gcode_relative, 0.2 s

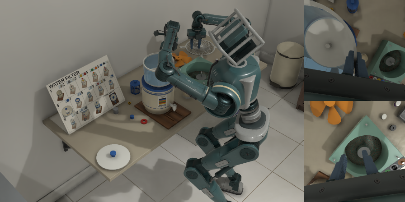R 339 -398 927, 1 0 -100, -87 -50 -1, 37. L 429 -72 1032, 17 -5 -98, -25 -97 1, 5. Base. Camera -133 1730 2297, 26 -72 -64, -94 -34 0

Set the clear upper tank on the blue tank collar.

T2 G91 G1 X1.6 Y0.2 Z-8.2 A1.8 B-0.3 C0.0 S5.0
